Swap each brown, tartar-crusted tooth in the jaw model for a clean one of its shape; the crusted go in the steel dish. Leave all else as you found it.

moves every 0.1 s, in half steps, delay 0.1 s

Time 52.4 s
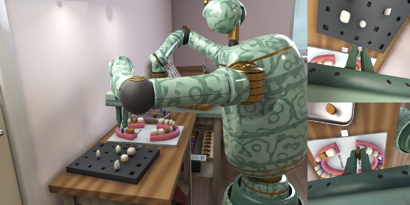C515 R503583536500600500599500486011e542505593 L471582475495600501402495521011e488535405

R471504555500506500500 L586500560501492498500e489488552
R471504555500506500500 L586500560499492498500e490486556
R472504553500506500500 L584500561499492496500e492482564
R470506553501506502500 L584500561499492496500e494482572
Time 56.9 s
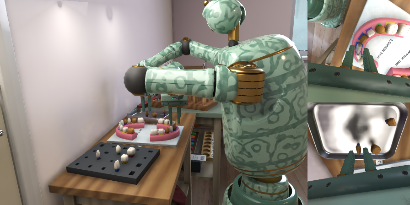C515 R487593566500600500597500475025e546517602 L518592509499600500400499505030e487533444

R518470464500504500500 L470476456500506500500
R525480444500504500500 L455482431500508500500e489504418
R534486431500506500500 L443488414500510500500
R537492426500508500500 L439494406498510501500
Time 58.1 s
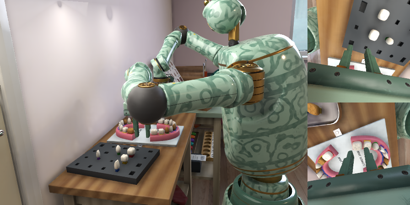C515 R508588522500600500592500461026e535502582 L482588455500600500404500527030e497539384

R536506425500506500500 L439508408498510501500
R535508429500506500500 L442510412500510500500
R532510438498506501500 L447512421501510502500
R523512453498506501500 L457514439499508502500
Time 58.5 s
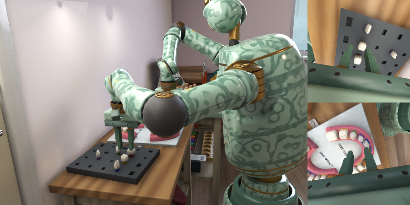C515 R515590507499600500590500457026e530498568 L469591436500600501406500534030e506542373

R516512467 L473514459498506501500
R508508483 L486510479
hold
hold
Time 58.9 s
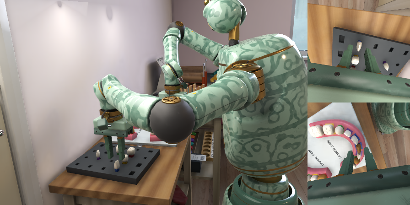C515 R517592503499600500590500456026e528498563 L465593430500600500407500537030e507543372

hold
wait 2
R502500501
hold
hold
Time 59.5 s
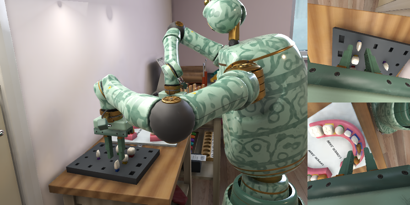C515 R517592503500600500590500456026e528498564 L466593430500600500407500536030e507543372

hold
R500516500 L500516500
R500532500 L500532500501500502500
R500536500 L500538500
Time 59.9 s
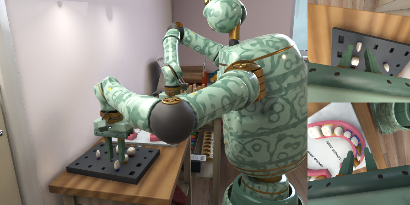C515 R517594503500600499590500456026e528499563 L465595430500600500407500537030e507544372

R502528501 L500530500
R502516501 L500516500
L502504501
hold
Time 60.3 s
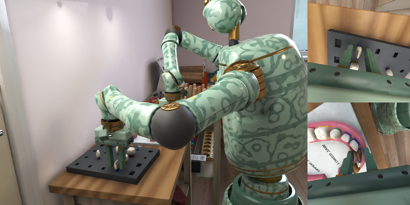C515 R517600503500600499590500456026e525503562 L465601431500600500407500536030e508547372

R502498499500500500474 L502498499500500500470
hold
hold
hold
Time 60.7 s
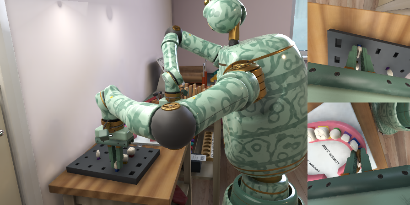C515 R517600503500600499590500456011e525503562 L465601431500600500407500537011e508547372

R500498500 L500496500
R500488500 L500488500
R500476500 L500478500
R502462499 L502466501500498500500
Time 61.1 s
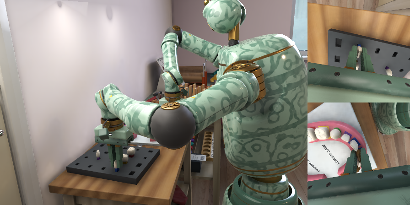C515 R517598503500600500590500456011e526502563 L465599431500600500407500536011e508546372

R502450499 L502456499
R500442500 L502448499
R501432502 L503446503
R498452515499504498500 L516458521500502500500
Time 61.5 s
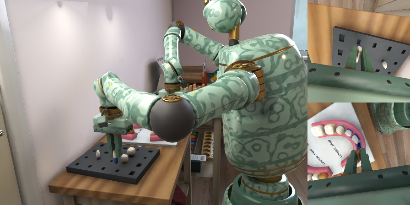C515 R517588503499600499590500456011e529498564 L465589431500600500407500536011e507543372

R494478533499508498500 L529470542
R491492554500510500500 L545480563500502500500
R489494569502510499500 L555486579500502500500
R488494573502512499500 L561490585500504500500
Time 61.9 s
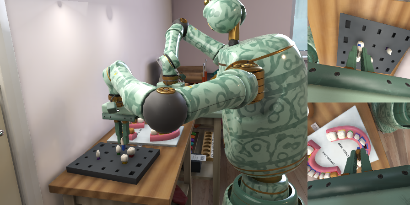C515 R515583514500600499587500450011e536495575 L474583443499600500407499537011e502538377

R488498573500512500500 L564492587
R486500574501512502500 L563494585501504498500
R486500574502512499500 L561496585
R486502574502512499500 L561498585502504499500
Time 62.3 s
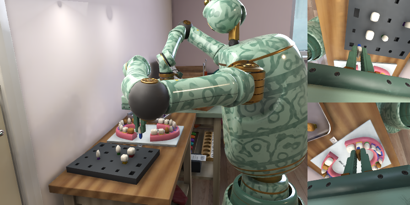C515 R512583530500600499582500442011e543498588 L487582462500600500408500539011e494535390

R488504573502512499500 L561498585
R487504571501512502500e533528549 L562500587502504499500
R486506572501512502500e533532547 L562500587
R486508574502512499500e534528545 L561502585500502500500
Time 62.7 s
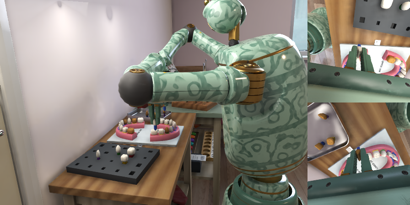C515 R508584546499600499576500435011e551503599 L501582481499600500409499542011e487532410

R487508571502512499500e531534541 L561502583500504500500
R488510567502512499500e529540540 L558504580502504499500
R489514563500510500500 L552508575
R491516546501508502500 L540512558502502499500
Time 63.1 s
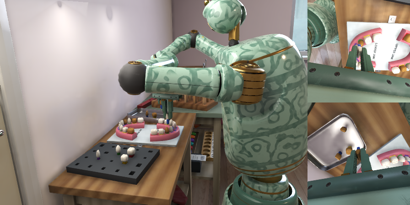C515 R506587561500600500570500429011e557511608 L513584498499600499410499544011e485530432

R495514528502506501500 L529514540
R497506513 L515508519
R499502504
hold
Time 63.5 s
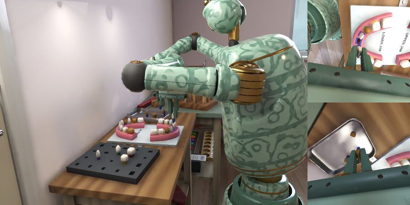C515 R505589565500600501568501427011e558513609 L517586504499600500410499544011e486531438

hold
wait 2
R502514499 L502520499e498526499
R502530499 L502540499499500498500
R500538500 L500542500
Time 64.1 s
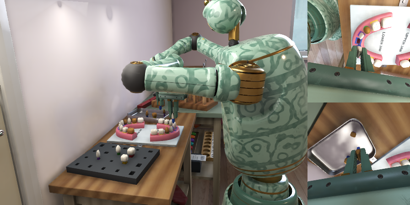C515 R505591565500600501568501427011e557514609 L517589504500600500410500544011e486535438

R500536500e491528506 L500532500
R502532499e496532507 L501526498e498514501
R502528499e498528507 L502526499e502522499
R500520500 L502524499
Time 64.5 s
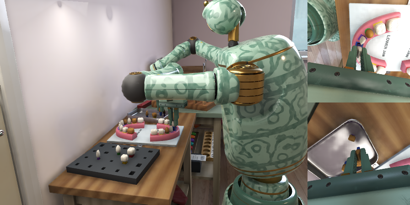C515 R505599565500600501568501427011e556520610 L516596504500600500410500544011e486540438

R502518499 L502526499
R500512500 L500524500
R500508500 L502520499
hold
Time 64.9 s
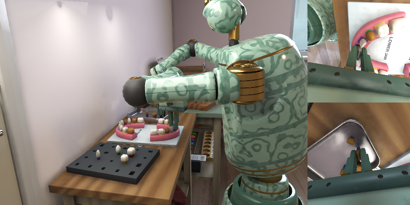C515 R505602565500600501568501427011e555522610 L517599504500600500410500544011e486543438

hold
hold
hold
R500502500 L501508498
R500502500500500500511 L501502498499500498511
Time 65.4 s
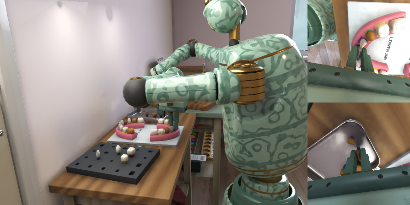C515 R505602565499600501568501427011e555522610 L517599504499600500410499544011e486543438

L501500498
L502500499500500500500
hold
R502494499 L500496500
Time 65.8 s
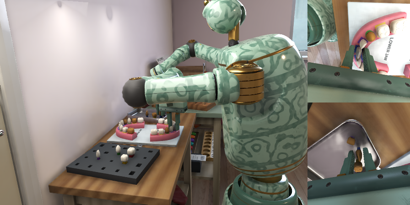C515 R505603565500600501568501427022e555522610 L517600504500600500410500544022e486543438

R500482500 L500486500
R500468500 L500472500
R502456499 L502462499
R501450496500502500510 L497460497500502500514
